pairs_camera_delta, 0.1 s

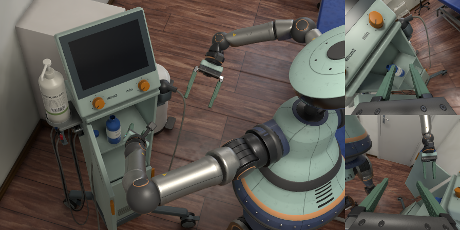R 93 -54 1703, -36 93 -10, -93 -37 -4, 80. L -124 53 1709, -4 -29 96, 82 53 19, 38. Camera 2414, 5 -60 -80

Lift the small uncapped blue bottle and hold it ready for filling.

R: position x=-16 y=+27 z=+18 rotation rx=-6.8 ry=+2.5 rz=+5.8 | L: position x=-10 y=+4 z=+17 rotation rx=+3.9 ry=+0.6 rz=-8.3
